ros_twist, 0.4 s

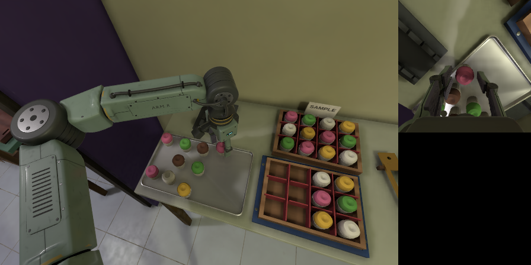R 680 -72 49, 0 0 -100, -71 -71 0, 54. Base. Camera 381 -157 584, 50 27 -82, 31 -94 -12

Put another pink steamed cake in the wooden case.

twist: {linear: {x: 0.000, y: 0.000, z: -0.001}, angular: {x: 0.00, y: 0.00, z: 0.00}}
gripper: {position: 0.037}
cmd_vel: {linear: {x: 0.000, y: 0.000}, angular: {z: 0.000}}
